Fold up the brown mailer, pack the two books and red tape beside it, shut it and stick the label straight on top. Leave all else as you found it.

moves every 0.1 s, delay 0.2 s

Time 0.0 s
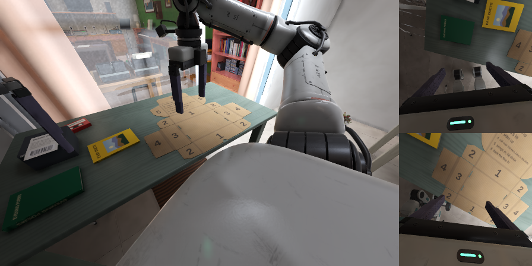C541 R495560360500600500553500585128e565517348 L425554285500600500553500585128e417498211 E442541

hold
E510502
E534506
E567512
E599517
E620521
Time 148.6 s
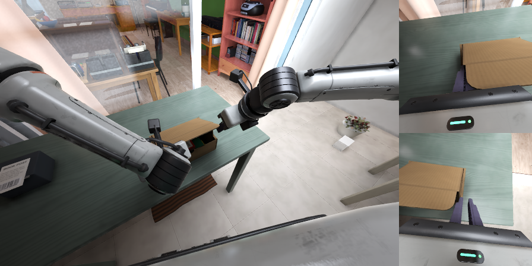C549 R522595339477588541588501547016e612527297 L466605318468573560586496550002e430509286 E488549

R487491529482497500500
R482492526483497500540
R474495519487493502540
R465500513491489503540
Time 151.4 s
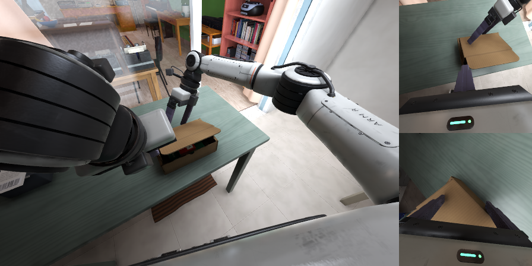C548 R474606348463588472542543580128e555543317 L476574302493588547590485540000e409492269 E488549

L541514528e542508524
L536522525e538513522
L522517515e522510513
Le506503504
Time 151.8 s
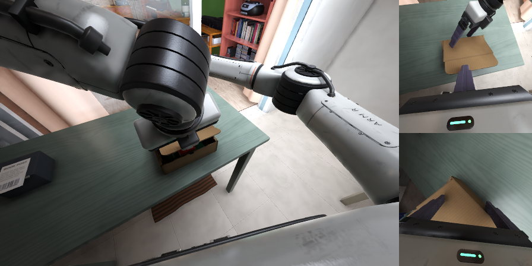C549 R474606348463588472542543580128e555542317 L492577312493588547590485540000e423493276 E488549

hold
hold
L500501501
hold
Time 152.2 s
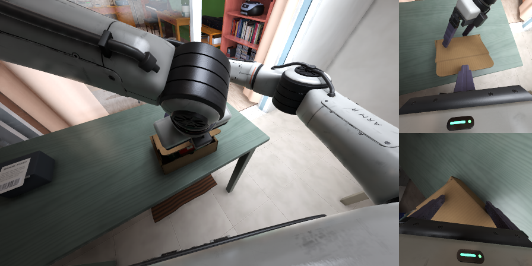C549 R474606348463588472542543580128e555542317 L496580314494588548590485540000e429496279 E488549

R501503501 L501504499
R501509501501501499500 L504521492498501499500
R501517500501502499500 L508540486495501497500
R501521500 L508551487492501495500
R501521501e501506500 L508553491489501494500e500532516
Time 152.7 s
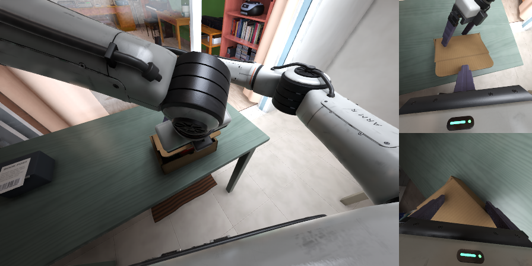C548 R474607348463588472542543580128e555543317 L497584313495588547591485540000e430498281 E488549

R501514501 L506550494489500494500e498530513
L504546497491500495500
L502542498493500496500
L501538498495500497500
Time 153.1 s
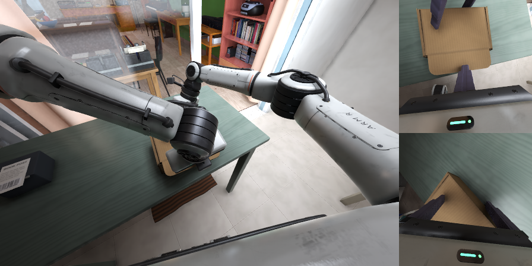C549 R474614348462589473543543580128e555546317 L500606308502594534590484541000e431511287 E488549

L500526497496500498500
R501502502 L499511499
hold
hold
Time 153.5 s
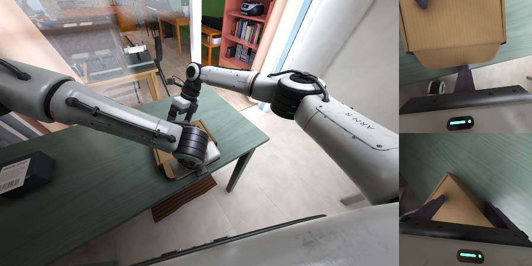C549 R474615348462589472543543580128e555546317 L500620308506596526589483543000e430521290 E488549

R501496501 L497497506
R501489501 L495493510
R501483500 L493483514
R501482498 L493473515e492484494
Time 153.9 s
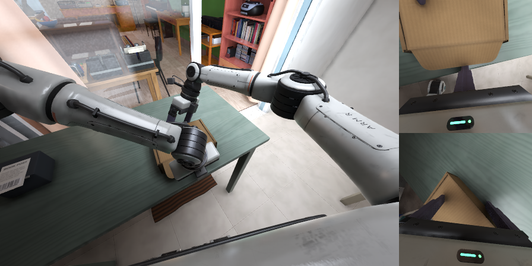C549 R474614348462589473543542580128e555545317 L500621308506597525589483543000e428521290 E488549

R501485497 L492470516501500500500e488481492
R501489497 L492472517500500500500
R501493498 L491480519499500499500
L488489521499500499500
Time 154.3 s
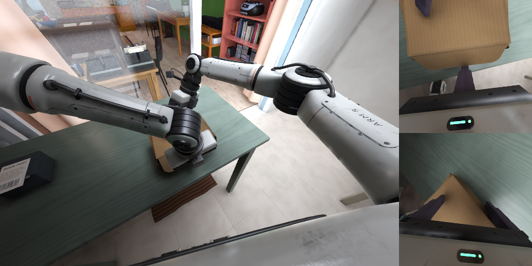C549 R474608349463589474543541580128e556543317 L498612313507597525589483543000e425517288 E488549

L488496520499499500500
L489500519500499500500
L490499517501499501500
hold
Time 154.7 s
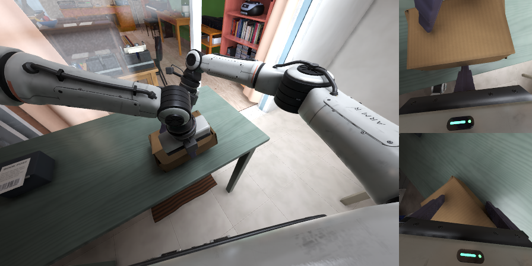C549 R473605349461588474543543579128e556542317 L495608318509597521589483543000e420517287 E488549

hold
hold
R508507493496499501500 L496502513
R511511494494499505500 L499507514
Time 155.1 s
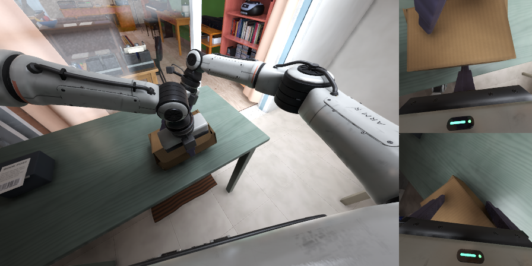C549 R473605350460588475543542580128e556542317 L494609320510598518589483543000e419518287 E488549

R512513495493499507500 L499509515
R511513495493499506500 L498508514
R509511494494499504500 L496506513
R508509493496498502500 L495504513
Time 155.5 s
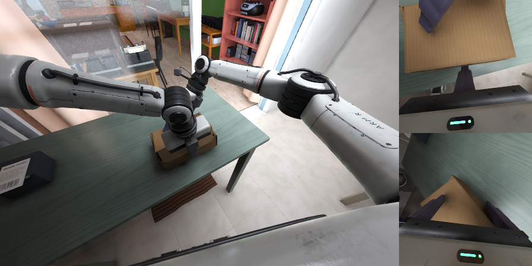C549 R475608351451582471538550578128e560547317 L496612321510598518589483543000e421520288 E488549

R507507493496498500500 L495502513
R506506493497498499500 L494500512
R504505495 L494499508504499501500
R502504498498498497500 L495499503503501501500e498493498
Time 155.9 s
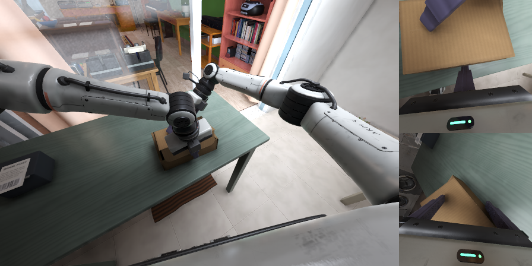C549 R477611352444576468533557575128e563552316 L498615321510598518589483543000e424523289 E488549

R501504502 L496499499503502501500e499492498
R500503504499499497500 L498499496502502501500e500496499
R499498504502501493500 L499499497
R498491502505502488500 L499498500
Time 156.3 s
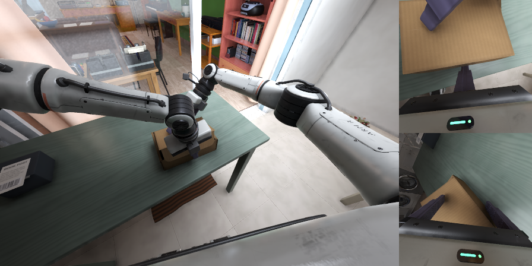C548 R476611353444576466533558575128e559552316 L497616321510597521590482540000e423521289 E488549

R496486500507502486500
R497485499507502487500e491475503
R499490500504502492500e493482502
R499496500501501497500
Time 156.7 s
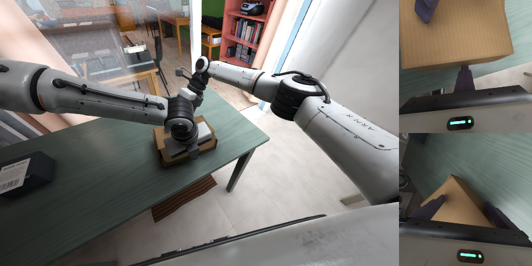C549 R475608354455585472543548577128e555546317 L497615320510597521590482539000e423521289 E488549

hold
hold
L500499500
R500500500499501501500
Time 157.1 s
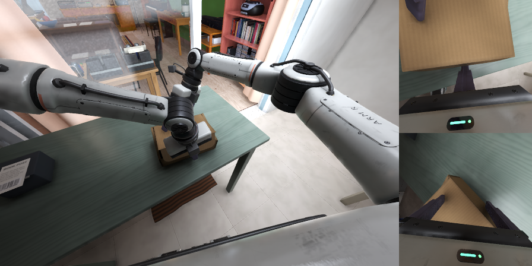C549 R475606354462589476547542578128e554541317 L497615320510597521590483539000e423521289 E488549

R500502502497503504500
R499504504495505507500
R499505505494506509500
R499505505493506510500
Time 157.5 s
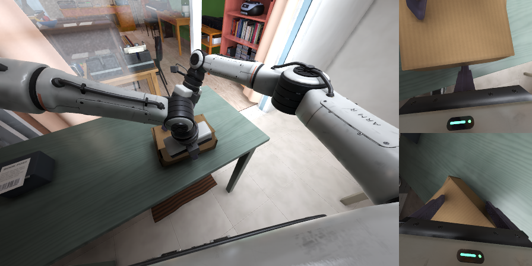C549 R475607354457587474547546575128e555542317 L497615320510597521590482539000e423521289 E488549

R499505505493506509500
R498504505494506508500
R499504503497504505500
hold
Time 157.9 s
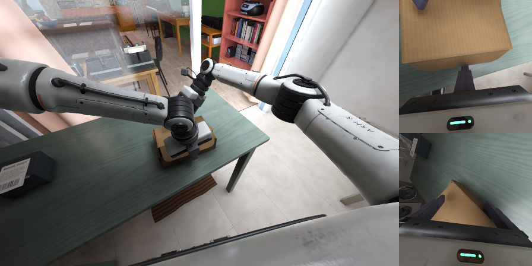C549 R474608357443577471546559566128e557549316 L497615320510597521590482539000e423521289 E488549

hold
R500501500499500500500 L500495501500502500500
L499489503500504500500
L498486505499503500500
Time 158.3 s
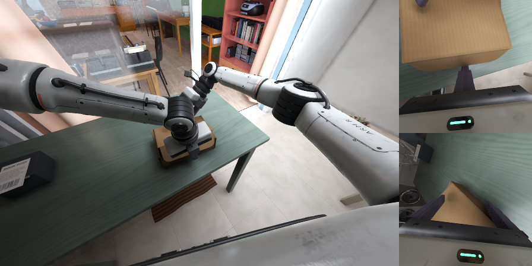C549 R474609357440574471545562564127e558551316 L497615320510597521590483539000e423521289 E488549

L497487506
L497489509499501500500
L496491510499500499500
L497495507499500499500
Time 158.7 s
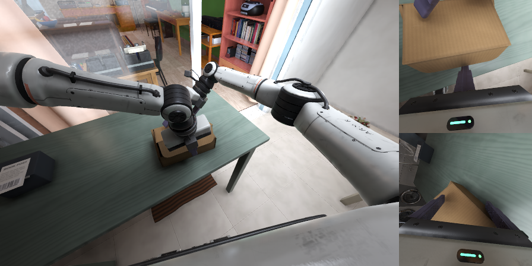C549 R474609357440574471545562564128e558551316 L496609322510598519592483535000e421519288 E488549

hold
hold
hold
L498500507499499500500
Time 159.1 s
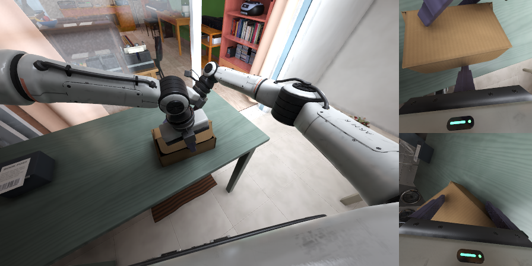C549 R474609357440574471545562564128e558551316 L495608324511598518592483536000e420519288 E488549

L496500512
L495500514498500499500
L495501512498500499500
L496501508
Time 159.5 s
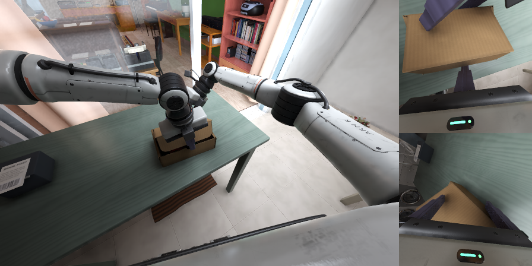C549 R474609357440574471545562564128e558551316 L494608327511598517592483536000e420520288 E488549

hold
hold
hold
R500502498501498498500
R501504497503495496500
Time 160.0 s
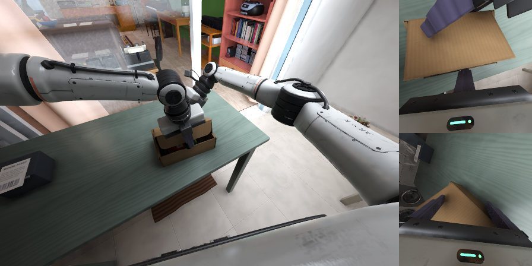C549 R474609357439574471545562564128e558551316 L493608329512598515591483537000e419522288 E488549

R502505498504495494500
R503508499505496493500 L499499501
R504510498505496493500 L500498500
R504512498505496492500 L501498498
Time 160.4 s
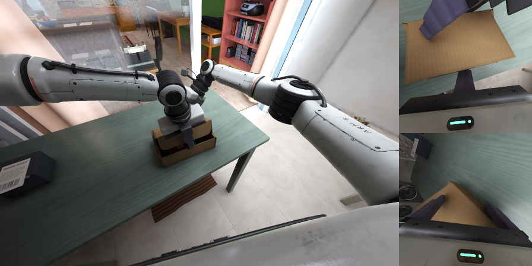C548 R474609357445578471545557569128e555549316 L493608329512598515591483537000e419522288 E488549

R503512499506497492500 L502497494
R502510499506497492500 L501497489
R502510499505498492500 L500496486e495491496
R502509499504498492500 L499496485e496490496
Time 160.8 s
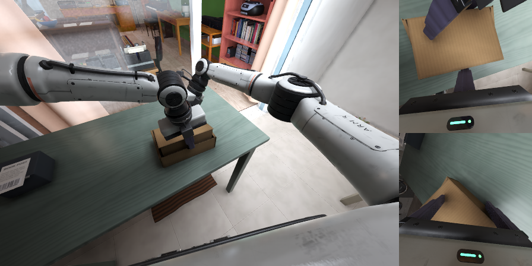C549 R475612356454585474547548574128e554547316 L494607326512598515591483537000e419521288 E488549

R503514501504499492500 L500498489
R503518501504499492500 L500500497
hold
hold
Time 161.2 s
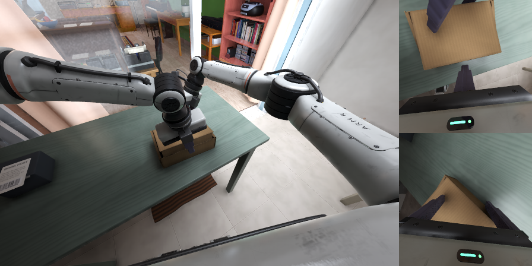C548 R475612356460588475548544576128e551546317 L494606322512598516591483537000e418519287 E488549

hold
hold
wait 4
R500509501502499499500 L499501502
R498501501499499504500
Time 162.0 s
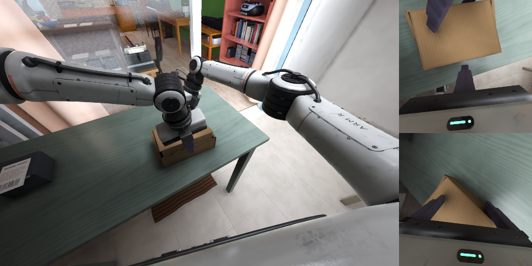C548 R475612356460588474548544576128e550546317 L494606322512598515591483537000e418519287 E488549

R497497503497503507500
R497493505495507508500
R498494506493508507500 L501499500
R497496506492508505500
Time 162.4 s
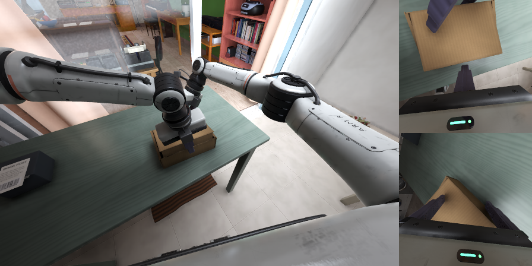C549 R474611356452583470546552572128e552549316 L494606322512598515591483537000e418518287 E488549

R497498503495505503500
hold
hold
L507504511501498503500
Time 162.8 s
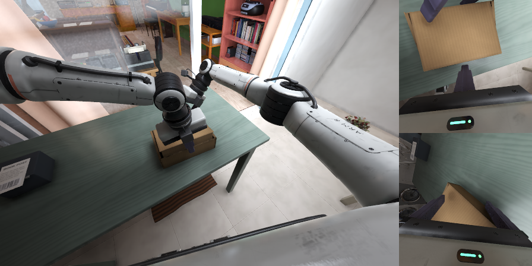C549 R473609358444576468548562562128e550550316 L494606322512598515591483537000e418519287 E488549

L513506521502496506500
L510505518502497506500
L503501512503498503500
L498492508507499503500
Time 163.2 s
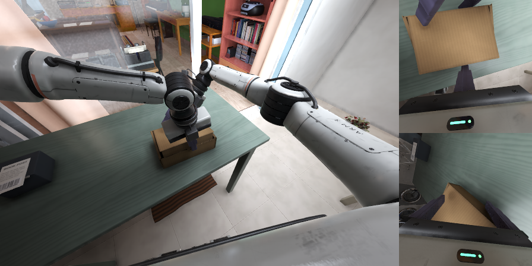C549 R473609358444576468548562562128e550550316 L497608327506598517591488540000e427520289 E488549

R500500499 L497484506510500504500
L498481504513501506500
L498481504514500507500e512475493
L498482503515500507500e515476493
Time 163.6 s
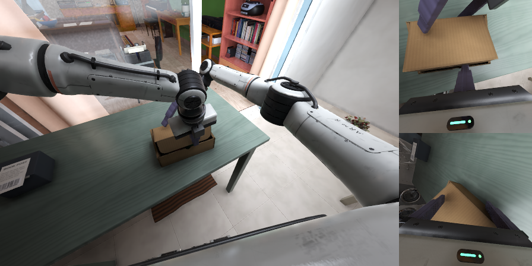C549 R473609358444576469548561563128e550550316 L497604330500596527591488539000e430514288 E488549

L498484503515500507500e515479493
L498487502515500507500
L501489499515500507500
L515492485514500507500
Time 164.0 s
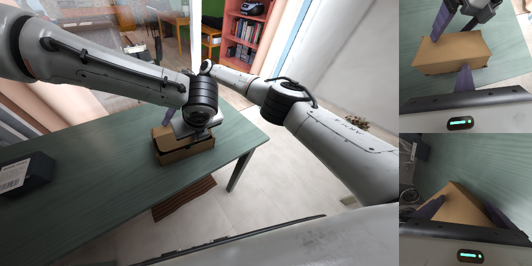C549 R473609358444576469548561563128e550550316 L497596331491587548592489537000e437504285 E488549

L526495474513500507500
L521499479508500504500e534503499
L508500493503500501500
hold
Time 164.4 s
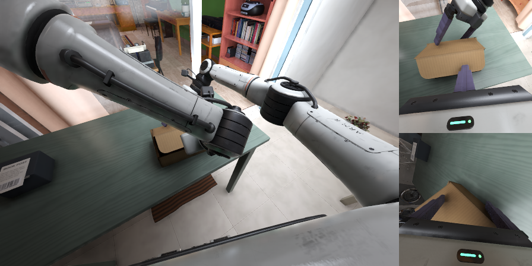C549 R473609358444576468548561562128e550550316 L503593325484576563593491535000e450502284 E488549

hold
L500500499
hold
hold
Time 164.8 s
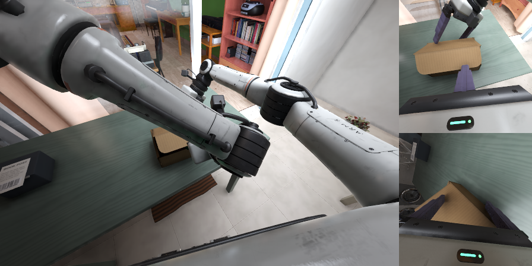C549 R473610358444576468548562562128e550550316 L505593323483574566593491534000e453503284 E488549

Le493514508
Le487527514
L500501501e485534515
Le487535513
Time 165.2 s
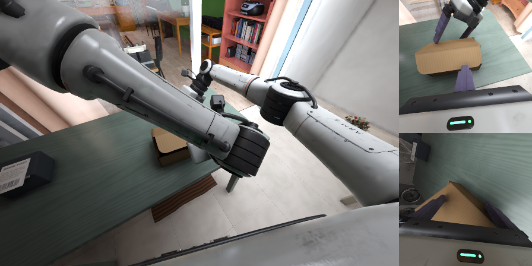C549 R473609358444576468548562562128e550550316 L504593323483574565593491534000e451505285 E488549

Le488535511
Le490536509
L500500500500500500540e492535507
R500500501500501500500 L504502495500501501540e503521503
